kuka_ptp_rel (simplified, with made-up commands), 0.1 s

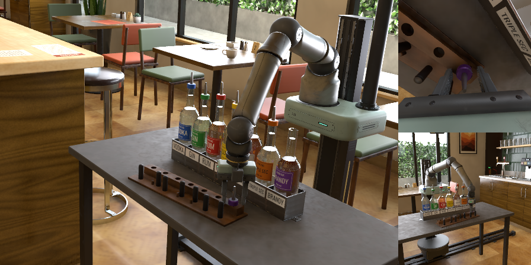R joints -17 64 2 77 -3 39 -33, 624 190 48, 0 0 -100, -79 61 0, 47. Torso joints 589. Base. Camera 1641 1233 749, -60 -73 -32, -78 62 6

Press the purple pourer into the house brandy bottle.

GRIP(7.4)
